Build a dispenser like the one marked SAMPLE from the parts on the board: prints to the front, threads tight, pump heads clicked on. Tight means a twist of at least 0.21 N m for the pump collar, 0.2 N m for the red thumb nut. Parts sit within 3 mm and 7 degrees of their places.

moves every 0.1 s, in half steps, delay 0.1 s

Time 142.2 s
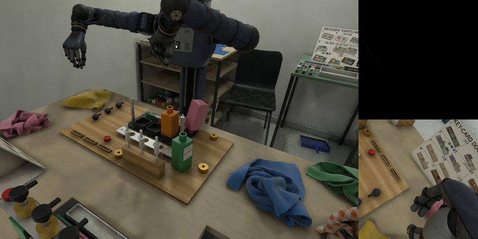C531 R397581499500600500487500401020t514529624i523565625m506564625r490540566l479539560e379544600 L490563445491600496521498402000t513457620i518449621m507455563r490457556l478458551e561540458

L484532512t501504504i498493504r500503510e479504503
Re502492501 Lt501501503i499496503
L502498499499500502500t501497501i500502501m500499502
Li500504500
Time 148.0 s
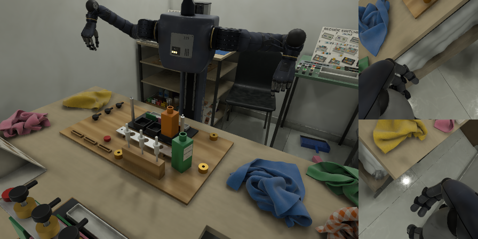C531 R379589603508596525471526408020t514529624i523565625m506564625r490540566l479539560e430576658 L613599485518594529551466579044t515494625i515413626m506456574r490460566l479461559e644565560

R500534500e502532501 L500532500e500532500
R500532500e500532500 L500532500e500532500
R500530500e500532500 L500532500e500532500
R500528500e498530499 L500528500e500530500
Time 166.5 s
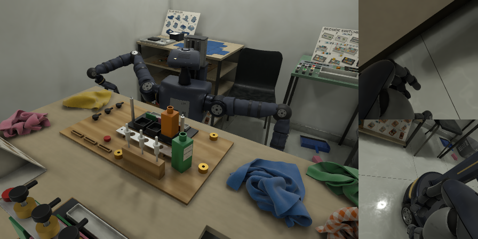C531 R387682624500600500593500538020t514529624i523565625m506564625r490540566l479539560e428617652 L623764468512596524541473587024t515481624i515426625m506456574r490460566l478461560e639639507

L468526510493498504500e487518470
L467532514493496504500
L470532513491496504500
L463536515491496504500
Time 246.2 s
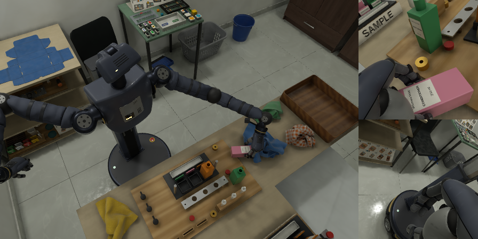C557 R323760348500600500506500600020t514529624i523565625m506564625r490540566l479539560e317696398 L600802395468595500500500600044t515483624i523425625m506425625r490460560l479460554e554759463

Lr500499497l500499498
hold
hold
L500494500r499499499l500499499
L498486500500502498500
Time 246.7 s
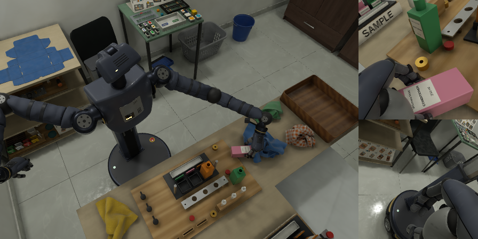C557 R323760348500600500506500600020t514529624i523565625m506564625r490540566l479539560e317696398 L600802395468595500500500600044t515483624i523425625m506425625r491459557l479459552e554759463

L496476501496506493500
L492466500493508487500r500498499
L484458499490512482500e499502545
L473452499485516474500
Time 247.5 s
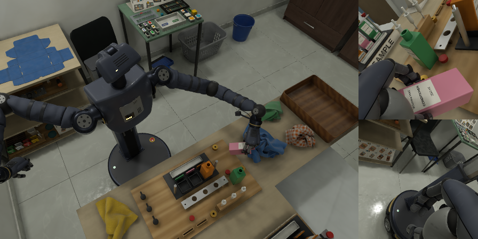C557 R323760348500600500506500600020t514529624i523565625m506564625r490540566l479539560e317696398 L594789395492599490517511598044t515483624i523425625m506425625r490457556l478458551e552761479

L451480498478526462500
L453488497476526462500
L457494498476524462500
L459498498478524460500
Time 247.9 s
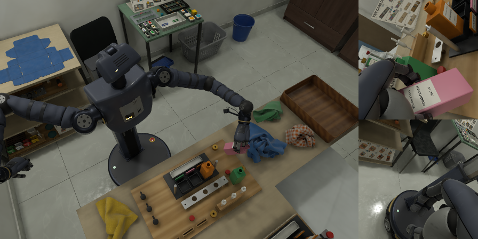C557 R323760348500600500506500600020t514529624i523565625m506564625r490540566l479539560e317696398 L584783393520594471542518589044t515483624i523425625m506425625r490457556l478458551e549764491

L463502499478526460500
L465508499478526462500
L469512500478526462500
L473514499478526462500
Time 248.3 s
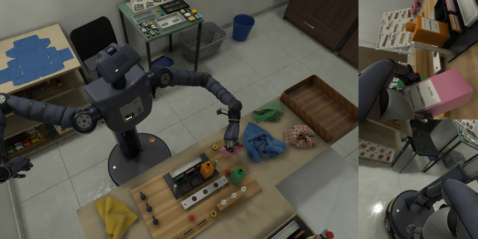C557 R323760348500600500506500600020t514529624i523565625m506564625r490540566l479539560e317696398 L576783392539578451563516576044t515483624i523425625m506425625r490457556l478458551e543767501

L480518500478524462500
L484520501478524462500
L488520502481522465500
L494518501484518471500
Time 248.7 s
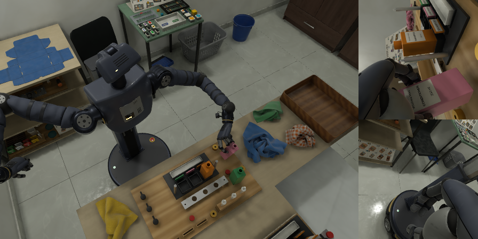C557 R323760348500600500506500600020t514529624i523565625m506564625r490540566l479539560e317696398 L572785391547559434577509563044t515483624i523425625m506425625r490457556l478458551e536773506

L498514500490512480500
L500510500493508487500
hold
hold
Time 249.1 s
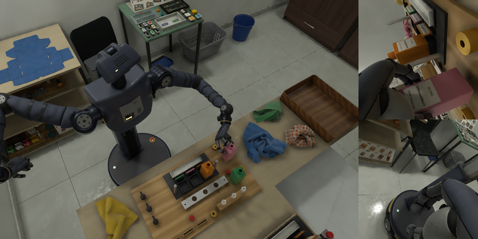C557 R323760348500600500506500600020t514529624i523565625m506564625r490540566l479539560e317696398 L571788391548543424585499553044t515483624i523425625m506425625r490457556l478458551e532779507

hold
L500504500
L500510500e500498502
L500514500
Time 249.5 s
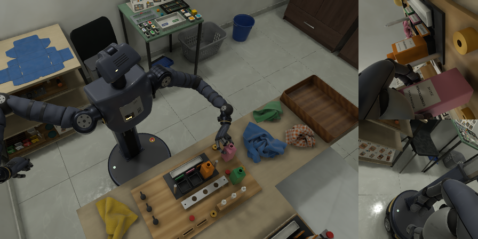C557 R323760348500600500506500600020t514529624i523565625m506564625r490540566l479539560e317696398 L571789391548541423585498552044t515483624i523425625m506425625r490457556l478458551e531779506

L500514500
L500512500
L500508500
L500504500
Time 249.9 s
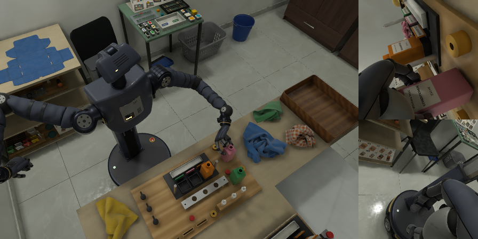C557 R323760348500600500506500600020t514529624i523565625m506564625r490540566l479539560e317696398 L571792391548541423585499552044t515483624i523425625m506425625r490457556l478458551e531780506

L500504500
hold
hold
L498500502t501469492i499516497m500515496
Lt500489498i500506499m500505499
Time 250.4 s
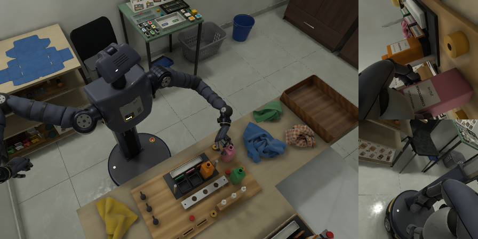C557 R323760348500600500506500600020t514529624i523565625m506564625r490540566l479539560e317696398 L571792391548541423585498552044t515483624i523425625m506425625r490457556l478458551e530780506

L498498502t500501500i500499500m500499500
L498498502t500502500i500498500m500498500
L499498504t500502500i500497500m500497500
L497498505t500503500i500496500m500496500
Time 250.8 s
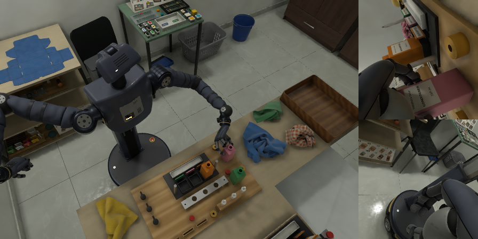C557 R323760348500600500506500600020t514529624i523565625m506564625r490540566l479539560e317696398 L571792392548541423585499552049t515486624i524422625m506422625r490457556l478458551e530780507

L494498509t500511500i500489500m500489500r500502503l501502502
L491496514t500511500i500488500m500489500r500501503l501503503
L487490519503492505500t500507500i500492500r500502506l500502505
L486482521505484515500r500501504
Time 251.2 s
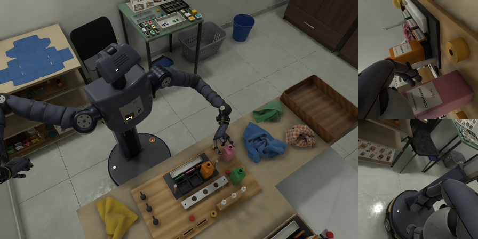C557 R323760348500600500506500600020t514529624i523565625m506564625r490540566l479539560e317696398 L570791393548541423585498552068t515495625i524412625m506413626r490458558l479460553e529779509

L487474517507474523500l500500502
L490466510505468527500r500500502l501500502
L492462502506464531500t500499500r500500502
L497460496507460537500r500500502l500500502
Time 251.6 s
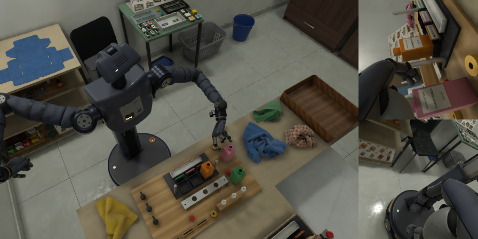C557 R323760348500600500506500600020t514529624i523565625m506564625r490540566l479539560e317696398 L567787397554552434574508566073t515497625i524410625m506410625r490459562l479461557e530772516

L502458491508458539500r500500502e527480484
L506462487508456539500l500500502e524506465
L507466484508456539500r500500502e523520451
L509468484509456537500e525520440
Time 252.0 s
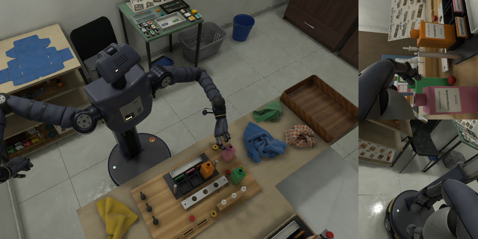C557 R323760348500600500506500600020t514529624i523565625m506564625r490540566l479539560e317696398 L568778396554572457543521588072t515497625i524409625m506410625r490459565l478461559e536767513

L511472482509458537500
L513476481508458539500
L513482481508456539500
L513486481507456537500
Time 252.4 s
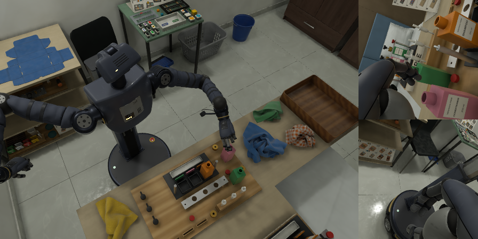C557 R323760348500600500506500600020t514529624i523565625m506564625r490540566l479539560e317696398 L570773393541588477507522597072t515497625i524409625m506410625r490459566l478461560e542771499

L513490483509458537500
L513496485509458537500
L513502485509458537500
L514508487507458535500
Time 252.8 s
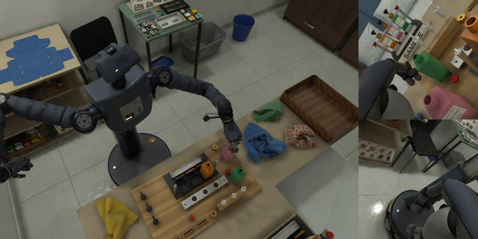C557 R323760348500600500506500600020t514529624i523565625m506564625r490540566l479539560e317696398 L571772391523597492476514596072t515497625i524409625m506410625r490459566l478461560e546771484

L510514490506466529500
L507522495506476521500
L504528497504488511500
L502528500501496504500
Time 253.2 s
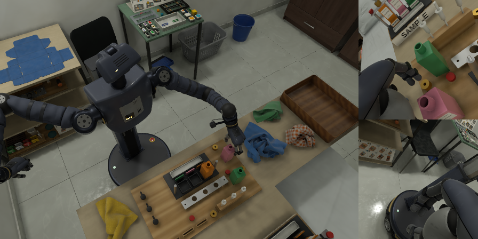C557 R323760348500600500506500600020t514529624i523565625m506564625r490540566l479539560e317696398 L573776389501600500450500586072t515497625i524409625m506410625r490459566l478461560e547772475

L500518500
hold
hold
L499510504500498498500t500497500i500504500m500504500
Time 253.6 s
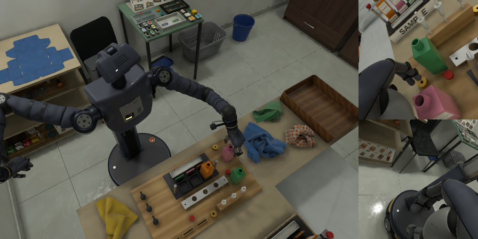C557 R323760348500600500506500600020t514529624i523565625m506564625r490540566l479539560e317696398 L573779389500600500449500586072t515497625i524409625m506410625r490459566l478461560e546773476

L497522507500496498500t500496500m500505500
L497526505500496500500t500496500i500505500m500505500
L498524502t500496500i500505500m500505500
L500520500t500496500i500505500m500505500
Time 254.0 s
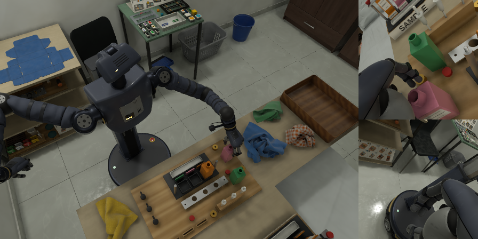C557 R323760348500600500506500600020t514529624i523565625m506564625r490540566l479539560e317696398 L573783389500600500447500585063t515493625i524414625m506415625r490459566l478461560e545775478

L500514500t500496500i500505500m500505500
Lt500496500i500505500m500505500
Lt500496500i500505500m500505500
L500500500t500496500i500505500m500505500
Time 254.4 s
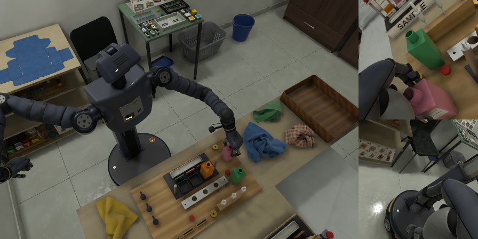C557 R323760348500600500506500600020t514529624i523565625m506564625r490540566l479539560e317696398 L573786389500600500447500585052t515488625i524421625m506421625r490459566l478461560e544776479

Lt500496500i500505500m501505500
Lt500501500i500505500m501500500
Lt501486498i499506499m500506498r500500498l500500498
Lt502470493i499512497m499513495r500500497l501500497
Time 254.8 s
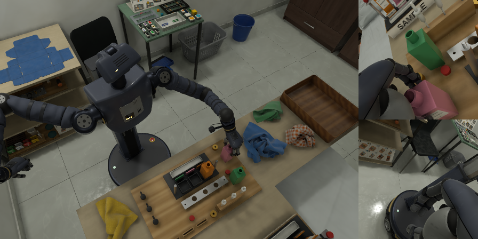C557 R323760348500600500506500600020t514529624i523565625m506564625r490540566l479539560e317696398 L573786389500600500447500585048t515488625i524425626m507424626r490459566l478461560e544776479

Lt504459487i498518495m499519493
Lt504461488r500500497l501499497
Lt504460487i498521494m499521493r500500497
Lr500500497l501500498
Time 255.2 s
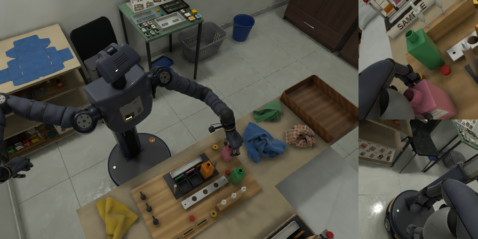C557 R323760348500600500506500600020t514529624i523565625m506564625r490540566l479539560e317696398 L573786389500600500447500585044t515484624i523425625m506425625r490459562l479461556e544776479

Li498521495r500500497l500500498
L500498500
L500488500t503460487r500499497l500500498
L500476500
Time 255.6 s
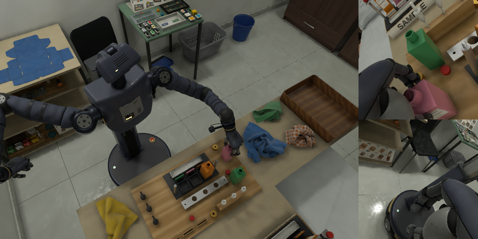C557 R323760348500600500506500600020t514529624i523565625m506564625r490540566l479539560e317696398 L573786389500600500447500585044t516484624i523425625m505426625r490459559l479460554e544776479

L498458498r499499498l500499498
L493440497498500500500
L486418491496500501500
L476404484r500499499l500499499
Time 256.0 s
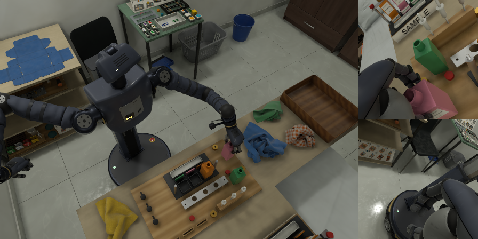C557 R323760348500600500506500600020t514529624i523565625m506564625r490540566l479539560e317696398 L572777389500600500447501585044t515484624i523425625m505426625r490458557l479460552e547773476

L467402478496502503500
L460406471e523452442
L450412465496502501500e528434456
L443420458e530420466
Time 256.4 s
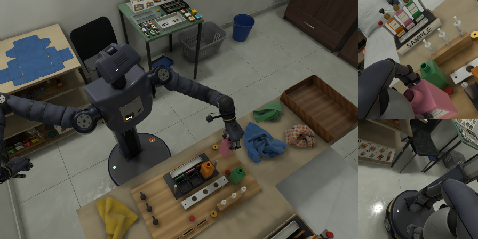C557 R323760348500600500506500600020t514529624i523565625m506564625r490540566l479539560e317696398 L564755383499600497448502585044t515484624i523425625m505426625r490458556l478459551e551764465

L434434454496500501500e524422465
L426446447496502503500e517426460
L419464443496502503500e507442454
L417482441496502503500e494470438
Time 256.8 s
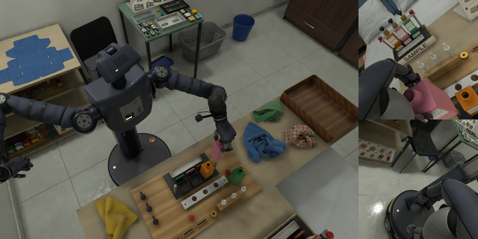C557 R323760348500600500506500600020t514529624i523565625m506564625r490540566l479539560e317696398 L552743375499600495449504586044t515484624i523425625m505426625r490458556l478459551e556748457

L417510441495502503500e483500434
L424534444t502460487e481520447
L436560454496502501500
L450580463494502501500
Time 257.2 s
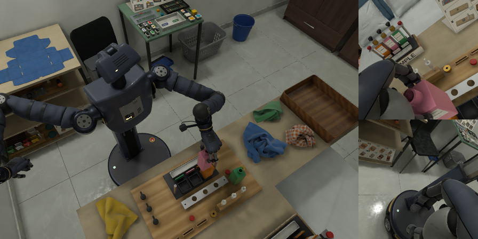C557 R323760348500600500506500600020t514529624i523565625m506564625r490540566l479539560e317696398 L532745361497600492449506586044t515484624i523425625m505426625r490458556l478459551e554746444

L467596478
L484600489
L493590497498500502500
L498574500
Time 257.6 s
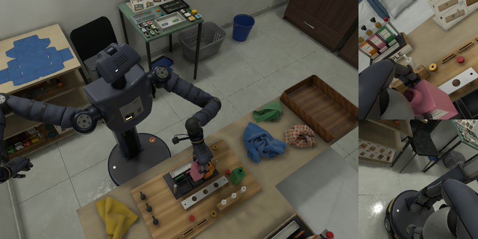C557 R323760348500600500506500600020t514529624i523565625m506564625r490540566l479539560e317696398 L526765356496599490450507586044t514484624i523425625m505425625r490458556l478459551e550757444

L500552502
L500532500
L500516500
hold
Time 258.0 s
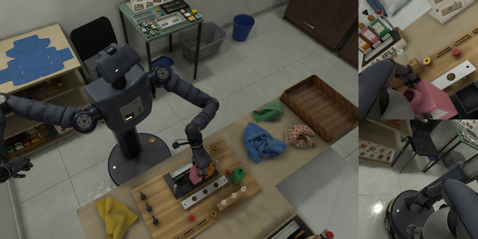C557 R323760348500600500506500600020t514529624i523565625m506564625r490540566l479539560e317696398 L526775356496599489450507586044t514484624i523425625m505425625r490458556l478459551e549764448

hold
hold
L500506500
L500514500
L501512506
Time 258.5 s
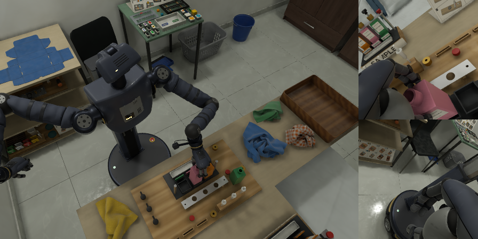C557 R323760348500600500506500600020t514529624i523565625m506564625r490540566l479539560e317696398 L526777356496599489450507586044t514484624i523425625m505425625r490458556l478459551e549764449

L504506511
L504506507502500498500
L500510498505500497500
L496516491510500498500
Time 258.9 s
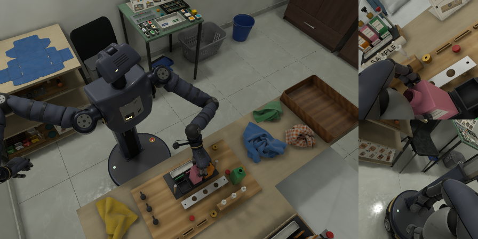C557 R323760348500600500506500600020t514529624i523565625m506564625r490540566l479539560e317696398 L527779357497599490450507586044t515484624i523425625m505425625r490458556l478459551e549765451

L495520485512500498500
L495522483514500497500
L495520485514500497500
L498512492
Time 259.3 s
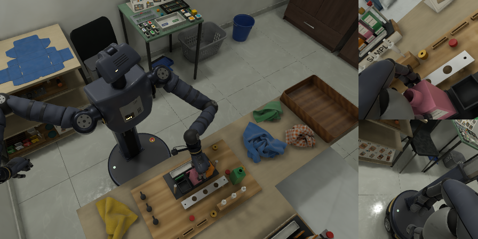C557 R323760348500600500506500600020t514529624i523565625m506564625r490540566l479539560e317696398 L526782355498600498450501587044t514484624i523425625m505425625r490458556l478459551e547765445

L500504498
hold
hold
R515498483500510500500 L500500500t501469492i499516497m500515496
R531496463500522500500 Lt500489499i500505499m500505499
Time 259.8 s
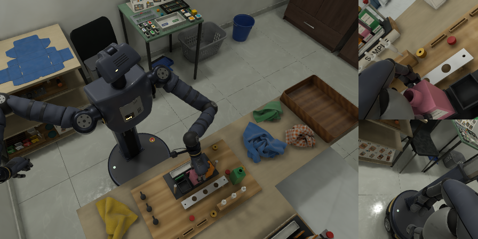C557 R323760348500600500507500600020t514529624i523565625m506564625r490540566l479539560e317696398 L525784354499600501450499587044t514484624i523425625m505425625r490458556l478459551e546765443

R554494442500534500500 L502498498t500501500i500499500m500499500
R570492433500542500500 L500496498t500502500i500498500m500498500
R582492433500546500500 L500494500t500502500i500497500m500497500
R588492438500546500500 L500492500t500503500i500496500m500496500
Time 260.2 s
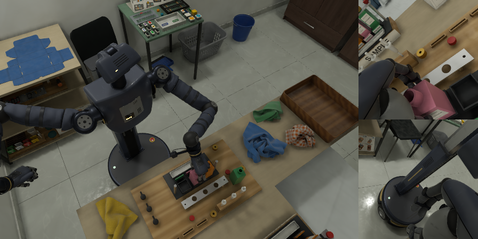C557 R336759336500600500533500595020t514529624i523565625m506564625r490540566l479539560e317696387 L525784354499600501450499587049t514487624i523423625m505423626r490458556l478459551e546765443

R591492445500546498500e510500449 L500486502t500510500i500489500m500489500r500500503l500500503
R594494449500546498500 L502480502500502500500t501511500i500488500m500489500r500501504l500501503
R599494454498546498500 L508468500501516496500t501507500m501492500r500502507l501502506
R602494459498546498500 L518456500503532493500l500501503e520462506
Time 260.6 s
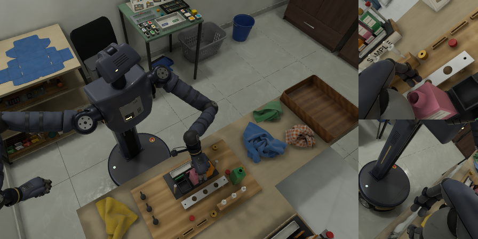C557 R355757324500600500562500578020t514529624i523565625m506564625r490540566l479539560e319697375 L526780354499600501452499587070t515497625i523411626m506412626r490458560l478459554e547763442

R603494463500546498500 L541448502504550489500r500499503l500500503
R604494467500544500500e512498469 L566448505504564487500t500499500i501500500r500500502l500500502
R604496471498544500500 L581458506501572485500r500500502
R607496475498544498500 L589472507499572484500
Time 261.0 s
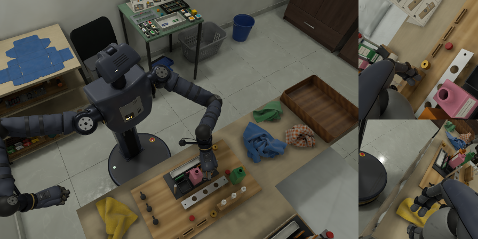C557 R374756317499600501582500557020t514529624i523565625m506564625r490540566l479539560e321698368 L534771354507600503482499598073t515498625i523410625m506410626r490459564l478460558e552755446

R608496477498544498500 L591484508497572484500r500501501l501500501
R606498479500546498500e518494468 L593492508495574485500
R606500481500546498500e522488467 L593502508493574485500
R609500482498546498500e528484464 L593512508491572485500
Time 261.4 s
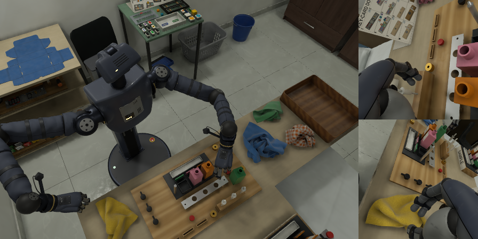C557 R396756312499600501596501528020t514529624i523565625m506564625r490540566l479539560e325697360 L553766355518598494535499594072t515497625i524410626m506410626r490460566l479460559e555750452

R609500486498548498500e536474464 L591524508489572486500l500501501
R607500487498548498500e550454464 L587532509489572488500
R606500487498550498500e569430470 L573540508488566490500
R602502490498550498500e591406478 L554544506488554492500
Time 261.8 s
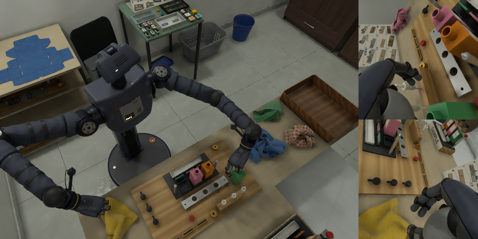C557 R419756308499600501600501494020t514529624i523565625m506564625r490540566l479539560e333691352 L573771357519595477577500563072t515497625i524410626m506410626r490460566l479461560e555748448

R589504495498544498500e600408488 L533540504493540493500
R573502498498536498500e593424494 L519530502495526495500
R551502498498526498500e571448500 L506516501498514498500
R533502500498518498500e552464504
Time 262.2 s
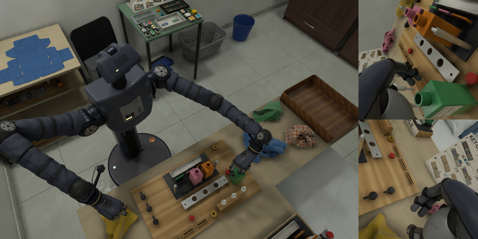C557 R439756306499600501592501460020t514529624i523565625m506564625r490540566l479539560e353674348 L581779357513593465594500535072t515497625i524410626m506410626r490460566l479461560e552746440

R515502501e527480503
R504500501500502498500e509492502
Re500498502
hold
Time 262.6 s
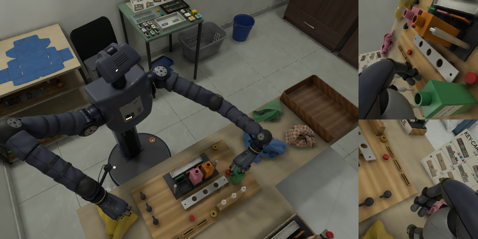C557 R442757306500600500589500455020t514529624i523565625m506564625r490540566l479539560e360669349 L581779357513593465594500534072t515497625i524410626m506410626r490460566l479461560e552745439

L500502500t500496500i500504500m500504500
L498512500m500505500
L498522500500502500500t500496500i500505500m500505500
L498526500t500496500i500505500m500505500
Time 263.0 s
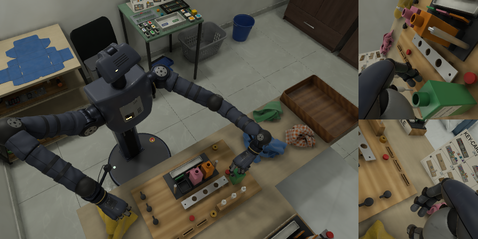C557 R442757306500600500589500455020t514529624i523565625m506564625r490540566l479539560e360669349 L581780357513593465594500534066t515494625i524413626m506413626r490460566l479461560e552746439

L500524500t500496500i500505500m500505500
L500520500t500496500i500505500m500505500
L500512500t500496500i500505500m500505500
L500506500t500496500i500505500m500506500
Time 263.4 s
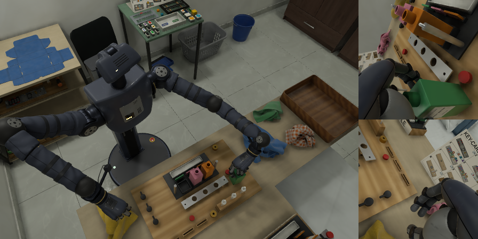C557 R442757306500600500589500455020t514529624i523565625m506564625r490540566l479539560e360669349 L581785357513593465594500534056t515490625i524419626m506419626r490460566l479461560e551748439

Lt500496500i500505500m500506500
Lt500496500i500505500m500506500
Lt500501500i500506500m500500499
Lt500486498i499506499m500507498r500499499l500499499
